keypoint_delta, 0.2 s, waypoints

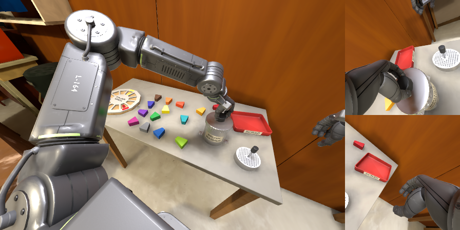R 447 288 211, 0 100 0, 53 0 85, 32, tips 13 17 104, 18 61 105, 3 62 105, -10 62 102, -23 64 92. L 197 323 340, -2 100 -1, -90 -2 -43, 33, tips 12 -19 104, 19 -63 105, 3 -65 105, -11 -56 102, -23 -57 92. Base. Camera 466, 0 68 74, 100 0 0

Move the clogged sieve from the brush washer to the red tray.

R500500501502500503497500495t500500500i500500499m500500500r500500500l500500500 L500500501547500487459499516t505465484i499524493m500516495r500503499l500500500 B500500500
